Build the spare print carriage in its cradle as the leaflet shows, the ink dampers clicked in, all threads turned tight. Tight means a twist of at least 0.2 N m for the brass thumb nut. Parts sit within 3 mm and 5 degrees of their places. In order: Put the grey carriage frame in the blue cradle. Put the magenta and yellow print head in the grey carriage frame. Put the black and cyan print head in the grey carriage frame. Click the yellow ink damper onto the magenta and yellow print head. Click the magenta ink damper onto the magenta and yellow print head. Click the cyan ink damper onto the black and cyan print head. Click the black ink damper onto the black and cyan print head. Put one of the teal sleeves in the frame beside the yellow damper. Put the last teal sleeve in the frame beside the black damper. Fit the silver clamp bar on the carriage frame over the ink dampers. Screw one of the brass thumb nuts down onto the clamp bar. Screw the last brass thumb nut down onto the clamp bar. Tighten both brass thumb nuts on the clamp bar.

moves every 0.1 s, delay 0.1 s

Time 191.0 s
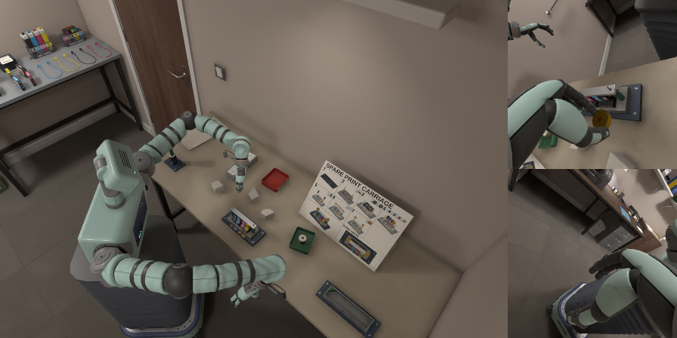C547 R491784355500600500405500467063t513502605i518577606m503577605e444722347 L481793482499600501497499600011t513477604i514445605m505462553e425741543

L511501445
L510503453
L506507466
L502507480
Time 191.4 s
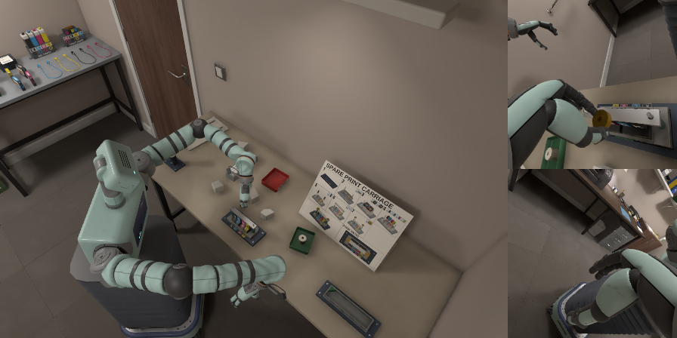C547 R491784355500600501405500467063t513502605i518577606m503577605e444721347 L486795460499600501498499600011t513477604i514445605m505462553e436743532

L500502492
hold
hold
hold
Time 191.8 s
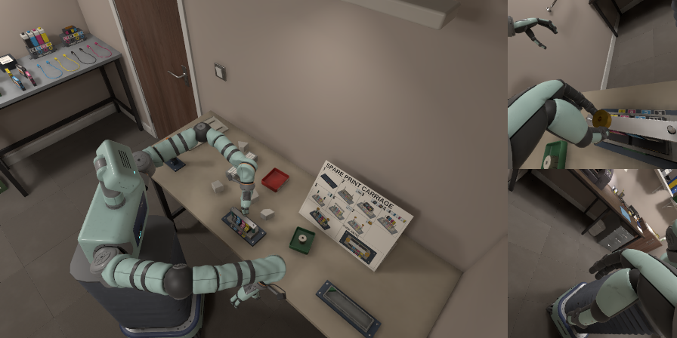C547 R491784355500600501405500467063t513502605i518577606m503577605e444721347 L487797457500600500497500600011t513477604i514445605m505462553e437744530

hold
L499499500
hold
L499499501
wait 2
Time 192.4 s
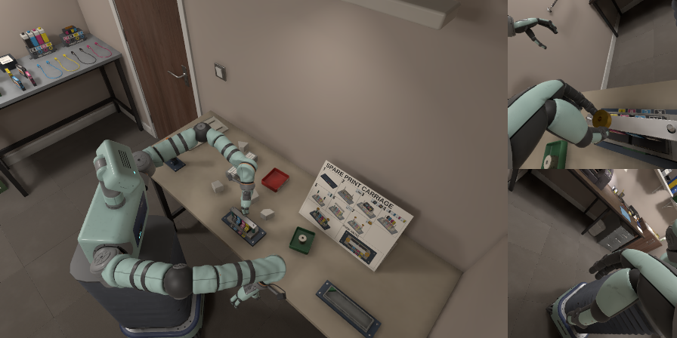C547 R491784355500600501405500467063t513502605i518577606m503577605e444721347 L487797457500600500497500600011t513477604i514445605m505462553e437744530

hold
B503497500
B510488499
L500499498 B518478497
B522474497
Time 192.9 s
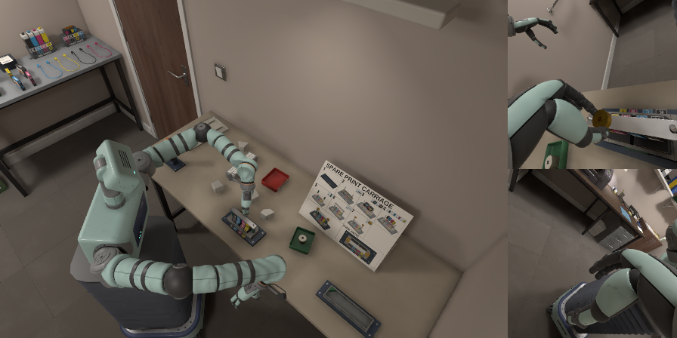C547 R492783353500600500405500468063t513502605i518577606m503577605e448722342 L489796455500600499497501600011t513477604i514445605m505462553e442744525

B518479498
B509490499
hold
hold
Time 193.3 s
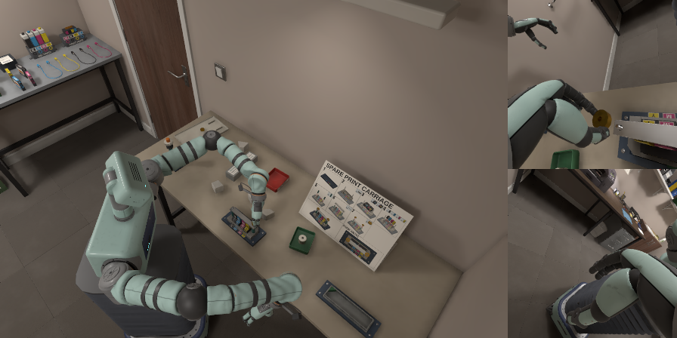C547 R502786340499600502405500468063t513502605i518577606m503577605e453721335 L498798443499600501498499600011t513477604i514445605m505462553e446744520

hold
hold
hold
hold
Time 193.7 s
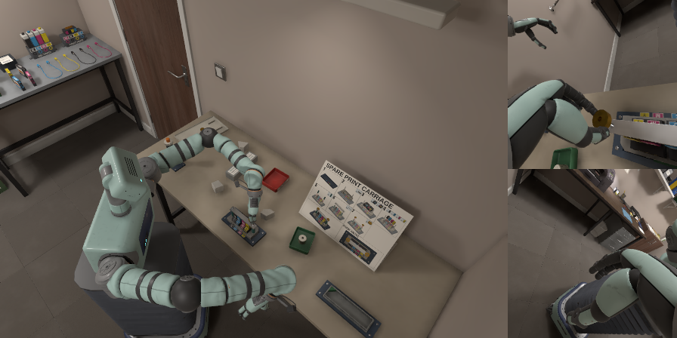C547 R499783344500600500405500468063t513502605i518577606m503577605e453722336 L496797446500600500498500600011t513477604i514445605m505462553e447744519

Lt502488497i501511497
hold
hold
L497503502
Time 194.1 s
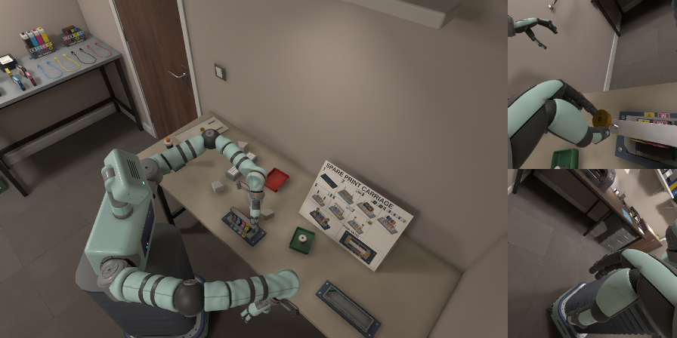C547 R499784343500600501405500468063t513502605i518577606m503577605e453721336 L496797446500600500498500600011t514477604i513445605m505462553e447744520

L498508502500499500500
L498506502
hold
L498498500
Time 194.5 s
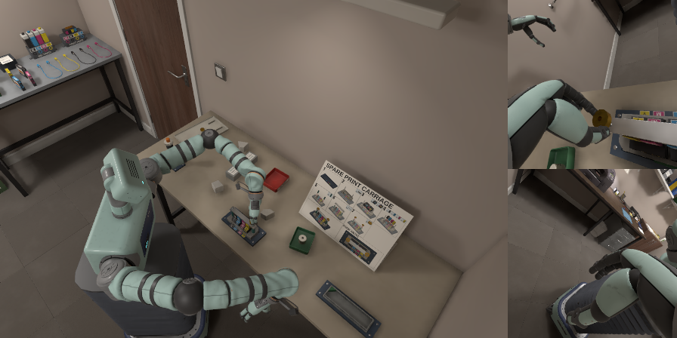C547 R500784343500600501405500468063t513502605i518577606m503577605e453722336 L496800447500600500497500600011t514477604i513445605m505462553e446745521

hold
hold
L500499499
L501500498
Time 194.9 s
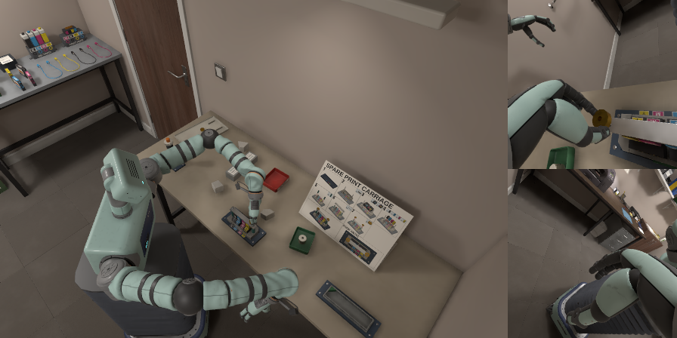C547 R499784343500600501405500468063t513502605i518577606m503577605e453721336 L496799447500600500497500600011t514477604i513445605m505462553e446745520

L501501498
L501501499
L500501500
L499502500
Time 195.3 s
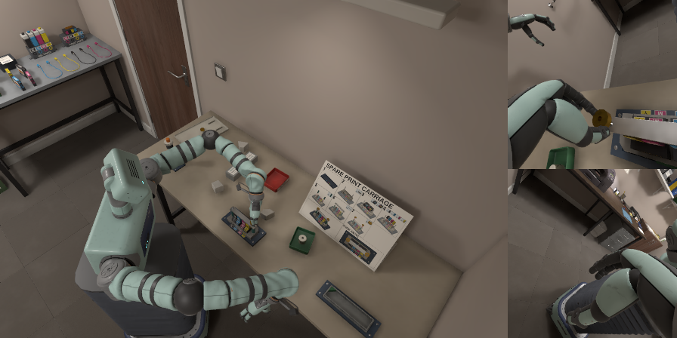C547 R500784343500600501405500468063t513502605i518577606m503577605e453721336 L497800446500600500497500600011t514477604i513445605m505462553e447746520

L498502500
L498502500
L499503500
L499503500
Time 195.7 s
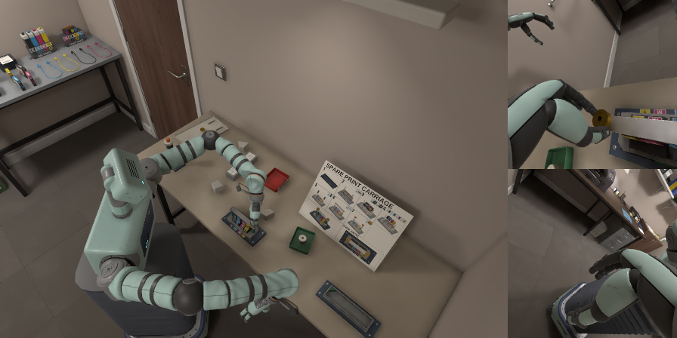C547 R499784343500600501405500468063t513502605i518577606m503577605e453721336 L496802446500600500497500600011t514477604i513445605m505462553e447747520

hold
hold
Lt500488497i501512497
hold
L498498500500502499500
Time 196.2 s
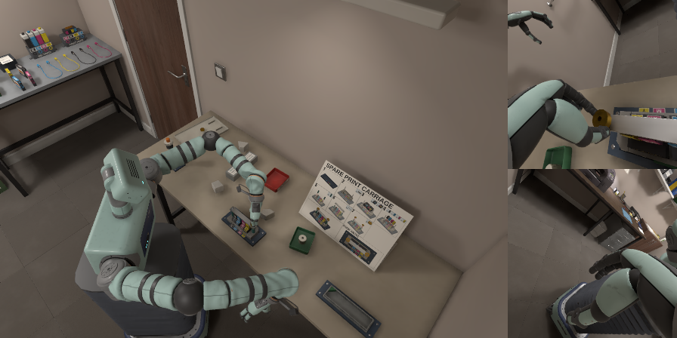C547 R499784343500600501405500468063t513502605i518577606m503577605e453721336 L496803446500600500497500600011t513477604i513445605m505462553e447747520

L499498500500510499500
L499498499500520500500
L498499499500536500500
L498499498500551500500
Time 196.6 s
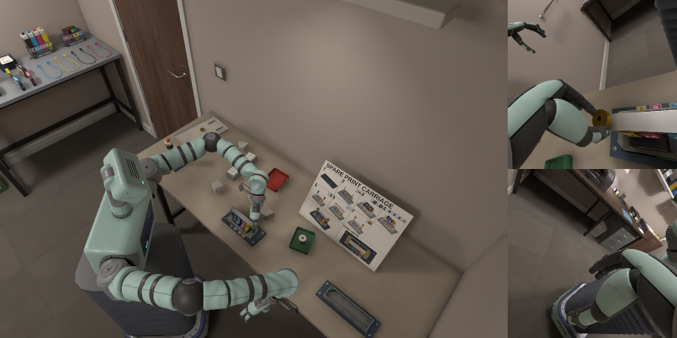C547 R499784343500600501405500468063t513502605i518577606m503577605e453721336 L496803446500600500521500598011t513477604i512445606m505462553e451749514

L498499498500557500500
L497499498500557500500
L496498499500557499500
L496498500501558499500
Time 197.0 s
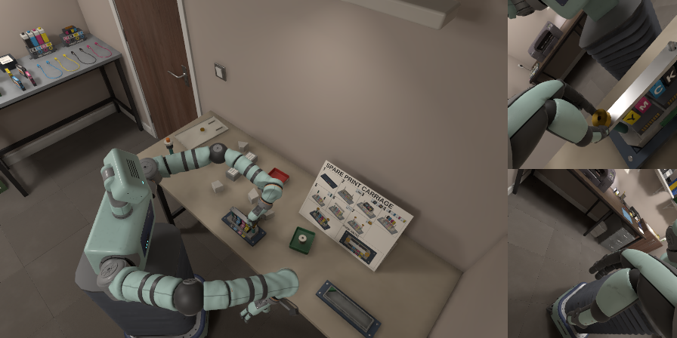C547 R500784343500600501405500468063t513502605i518577606m503577605e453721336 L496803445500600499587501549010t513476604i512445606m505462553e459745491

L496498500501558499500t499490497i502513496
L496498500501557499500
L496499501501558499500
L496498503501558500500
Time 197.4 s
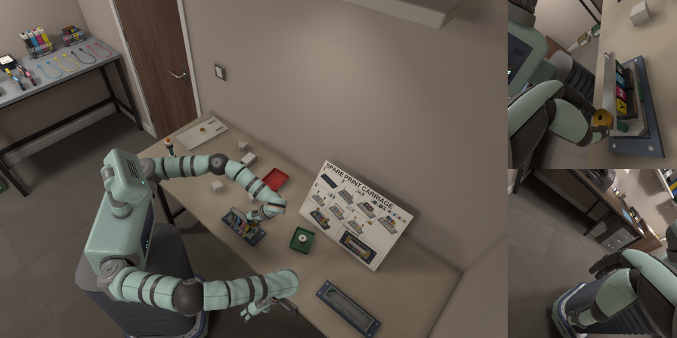C547 R499784343500600501405500468063t513502605i518577606m503577605e453721336 L495803444500600499593500464010t513476604i513445605m505462553e459737473

L497498504501558500500
L498499503501558499500
L498498503500558499500
L498498504500557500500
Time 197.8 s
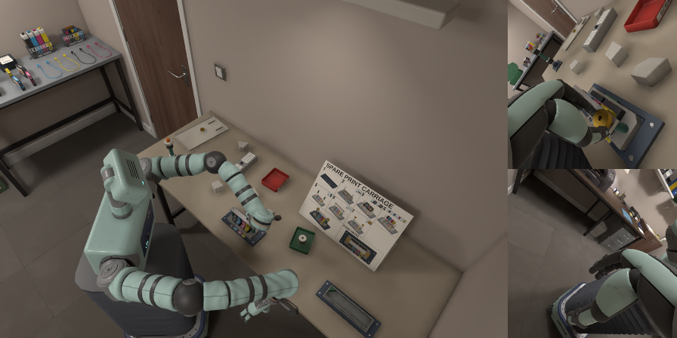C547 R499784343500600501405500468063t513502605i518577606m503577605e453721336 L494803445499600500531500405010t513476604i513445605m505462553e456727473

L499498503500557500500
L500498502500556500500
L500498502500556500500
L500498502499556500500e491492539
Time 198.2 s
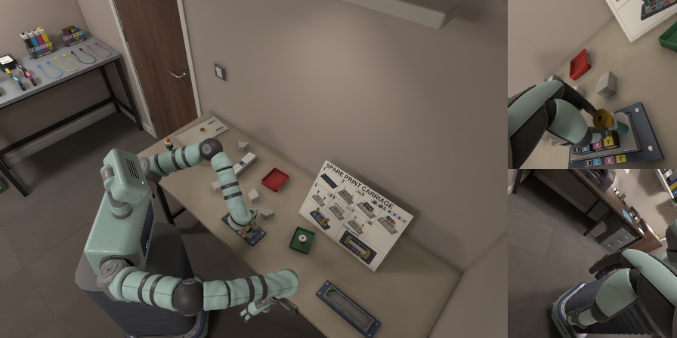C547 R499784343500600501405500468063t513502605i518577606m503577605e453722336 L495803446500600501446501416010t512476604i513445605m505462553e453718483

L500498501499556500500
L501498501499557500500
L501499501500557501500
L500499500500552500500
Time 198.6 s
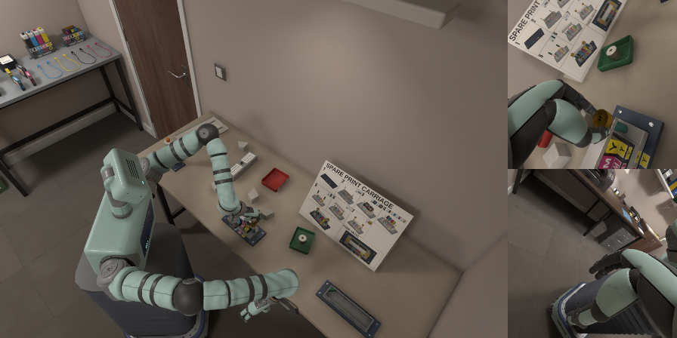C547 R499784343500600501405500468063t513502605i518577606m503577605e453722336 L495803447500600501401500488010t512476604i513445605m505462553e447717503

L499498500499532500500
hold
L499498500499501500500
hold
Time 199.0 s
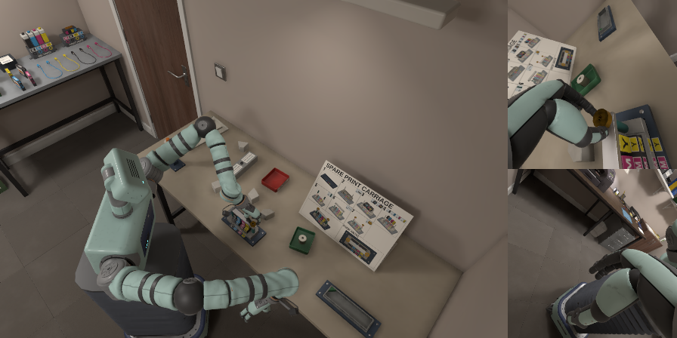C547 R500784343500600501405500468063t513502605i518577606m503577605e453721336 L496803447501600501404500528010t512476604i513445605m505462553e445719510

hold
L499499498t500492498i502509497
L498500496500498500500t500497499i501503499
L498498497500492500500t501500500i500499500
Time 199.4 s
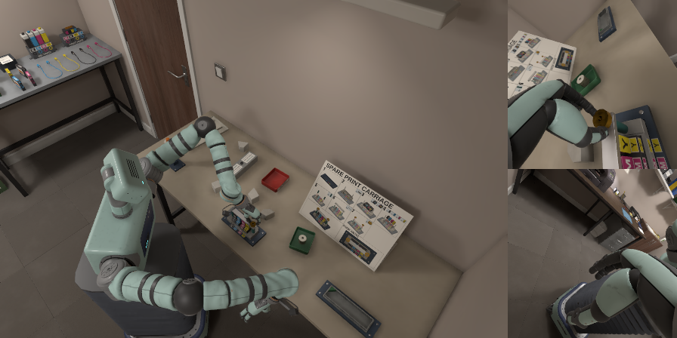C547 R499784343500600501405500468063t513502605i518577606m503577605e453721336 L496803447501600500404501527011t511477604i513446605m505462553e445719509

L499497498500484500500t501501500i500499500
L499497498500467500500t501502500i500498500
L499497499500451500500t501502500i500498500
L499497499500445500500t502505500i500494500m500500501
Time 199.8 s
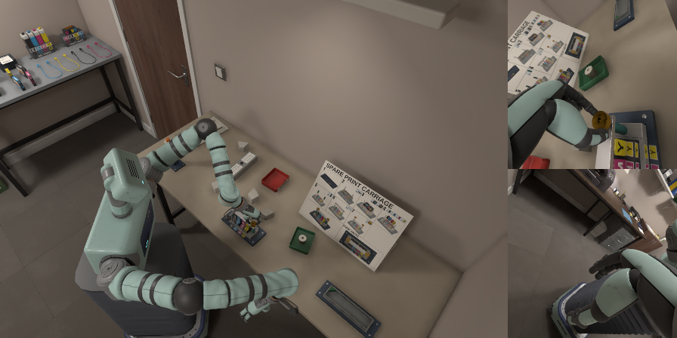C547 R499784344500600500405500468063t513502605i518577606m503577605e453722336 L495803446500600500401500489015t511480604i513443605m505462553e449718499

L498498499501444500500i500495500m500501505
L498499500501444500500t501503500m500500505
L498499501501444500500m500500505
L498499501501444500500m500500505
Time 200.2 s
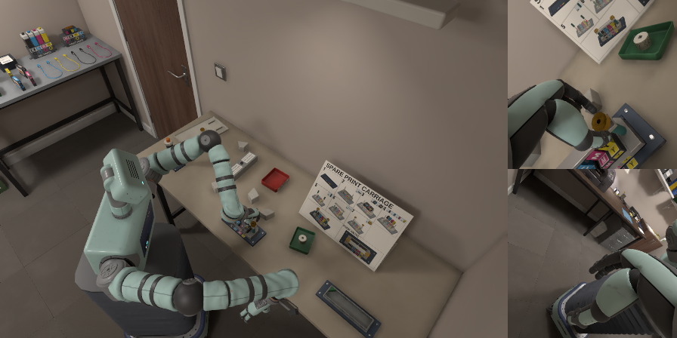C547 R499784343500600501405500468063t513502605i518577606m503577605e453722336 L495802446500600500442500418021t513484604i513438605m505463557e454720482

L498498500500444500500
L498498500500445500500
L498499500501445500500m500500501
L498499500501446500500m500500501
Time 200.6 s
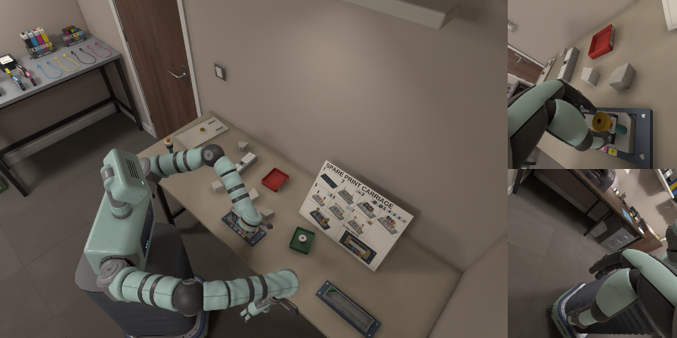C547 R500784343500600501405500468063t513502605i518577606m503577605e453721336 L495802446499600500525500403021t513484604i513437605m505463561e457728471

L498499501500446499500
L499499501500445499500
L499499501500445500500
L498499501499446500500
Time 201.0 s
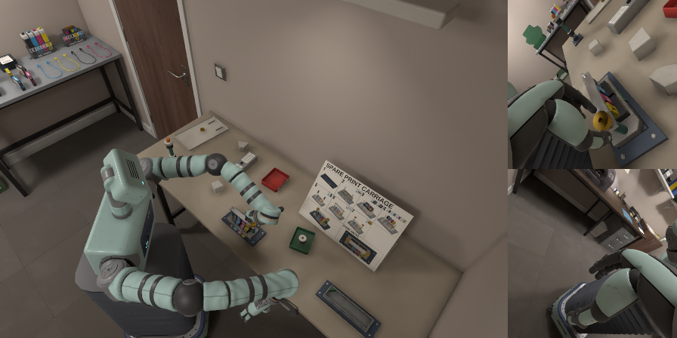C547 R500784343500600501405500468063t513502605i518577606m503577605e453721336 L495802445500600500589500455021t513484604i513437605m505463562e459738474

L498499502499446500500
L498499502500445500500
L498499502500445499500
L499499502500445499500
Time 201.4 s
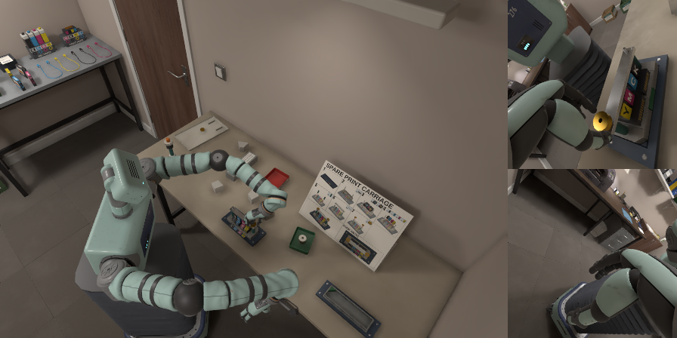C547 R500784343500600501405500468063t513502605i518577606m503577605e453721336 L495802445500600500593500537021t513484604i513437605m505463562e458744493

L499499501499445499500
L499498500499445499500
L499498500499444499500
L499500500499444499500e478502537
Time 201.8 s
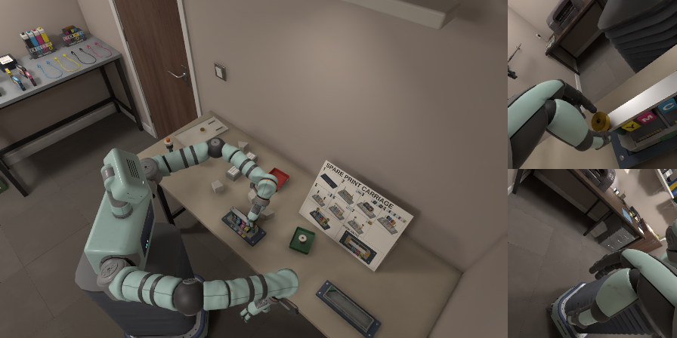C547 R499784343500600501405500468063t513502605i518577606m503577605e453721336 L495803446500600501534499594021t513484604i513437605m505463562e450747515

L499501499499449499500
L498499498498469499500
hold
L499499499500499499500
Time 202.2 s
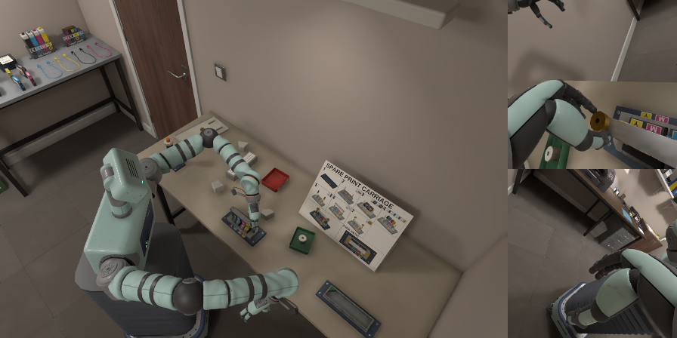C547 R499784343500600501405500468063t513502605i518577606m503577605e453721336 L495803446500600500474500597021t513484604i513437605m505463562e444745523

hold
hold
Lt500498500i500503500
L499499501t500496500i500505500
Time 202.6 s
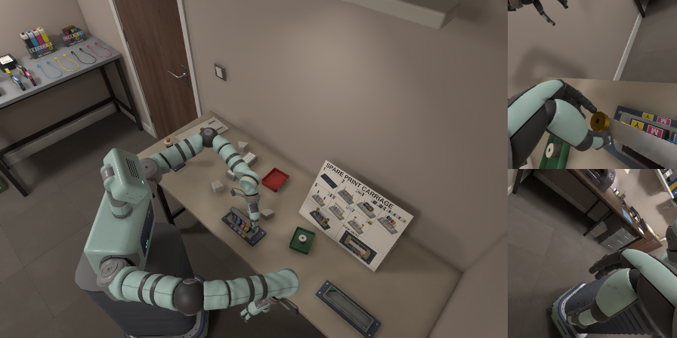C547 R500784343500600501405500468063t513502605i518577606m503577605e453721336 L496803446500600500474500597021t513484604i513438605m505463562e444745523

hold
Lt500496500i500505500
L499498500500501500500i500505500
Lt500497500i500505500
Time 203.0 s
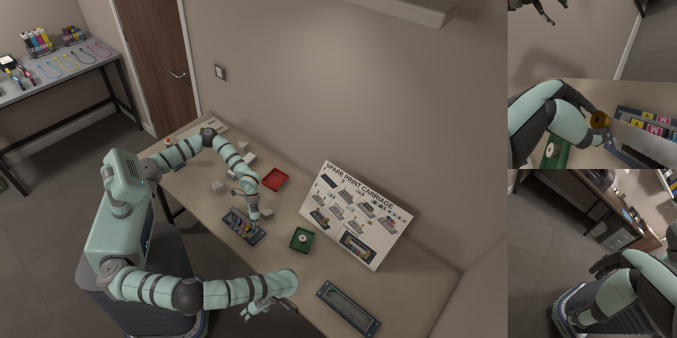C547 R499784343500600501405500468063t513502605i518577606m503577605e453721336 L496803446501600500475500597014t513479604i513443605m505463562e444745523

Lt500497501i500500499
L498499500500502500500t500499500i501504499
L498499500500508500500t500494499i501509498m500500498
L499499499500517500500t501490497i502513497m500500497
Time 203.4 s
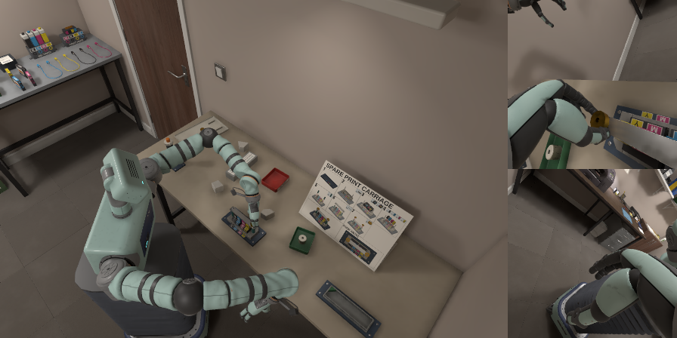C547 R499784343500600501405500468063t513502605i518577606m503577605e453721336 L496804446501600500481500598012t513478605i513444605m505463562e445746522

L499499500501534500500t501489497i502513496
L498499500501548500500t500488497i502513497m500500497
L498499499500554500500i502514496
L498499500500556500500m500500497
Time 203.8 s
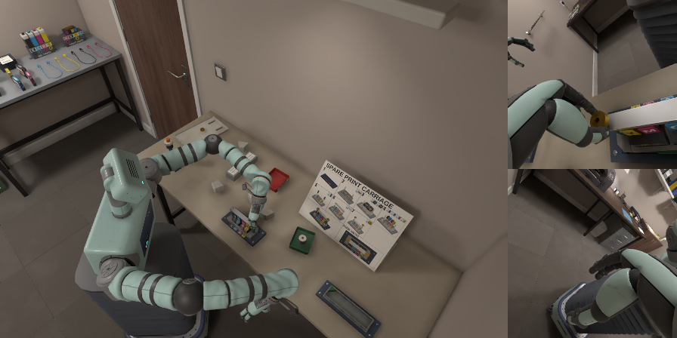C547 R500784343500600501405500468063t513502605i518577606m503577605e453721336 L496804446500600500544500590011t513478604i513445605m506463558e452749511

L498499500500556500500
L498499500500555499500
L498499500500556499500i502513496m500500498
L498498501501556499500
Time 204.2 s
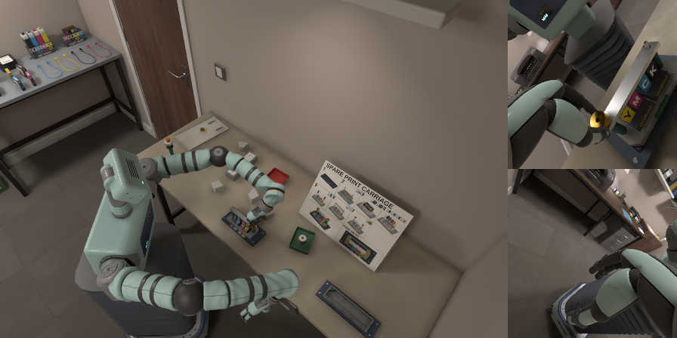C547 R499784343500600501405500468063t513502605i518577606m503577605e453721336 L495804446500600498597501526011t513478604i513445605m506463556e459744488

L498498501501556499500
L498499501501556499500m500500498
L498499501501556499500
L499498502501556499500
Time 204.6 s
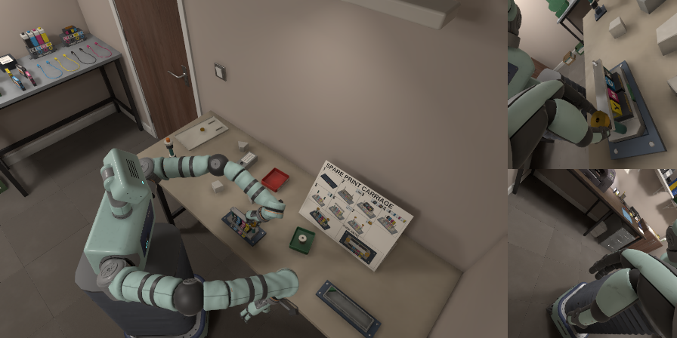C547 R500784343500600501405500468063t513502605i518577606m503577605e453721336 L495804445499600498584500445011t514478604i513445605m506463554e459737473

L499498503501556499500
L499499502501556499500
L500499502501556499500
L500498502500556499500
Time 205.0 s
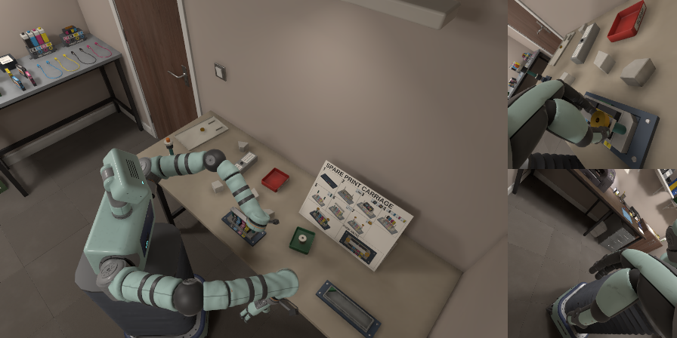C547 R499784343500600501405500468063t513502605i518577606m503577605e453721336 L495804446499600500513500401011t513478604i513446605m506463553e456726473

L499498501499555500500
L499499501500555500500
L500499501500555500500
L500498501499554500500e492495539
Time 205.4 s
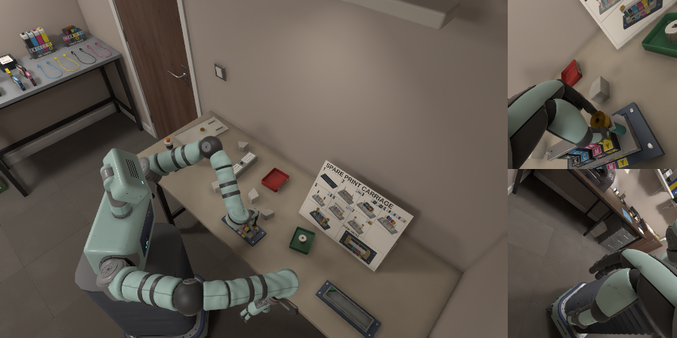C547 R499784343500600501405500468063t513502605i518577606m503577605e453721336 L496804446500600501433500426011t513478604i513446605m506463553e453718484

L499498501499554500500
L499499500499554500500
L499499500499554500500
L499499500500551500500
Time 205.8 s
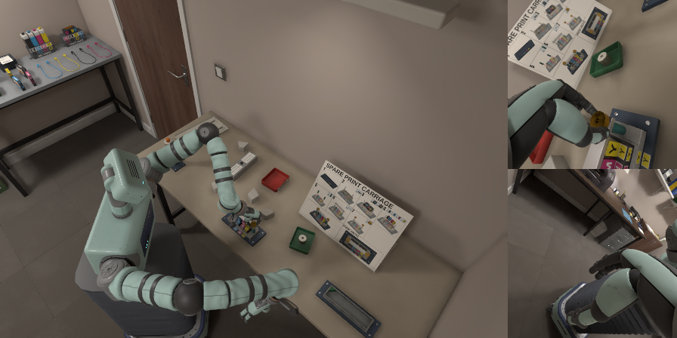C547 R500784343500600501405500468063t513502605i518577606m503577605e453722336 L496804446500600501400500500011t513478604i513445605m506463553e448718503

L499498500500531500500
L499498501499510500500
hold
hold
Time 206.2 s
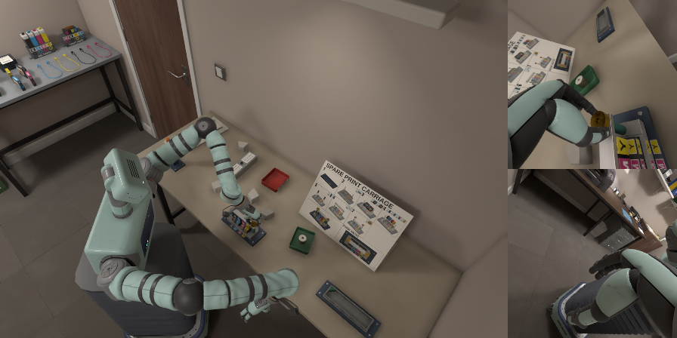C547 R500784343500600501405500468063t513502605i518577606m503577605e453722336 L496804446501600501404500528011t513478604i513445605m506463553e445720509

hold
L499499500e502509505
Le503518510
Le502522514
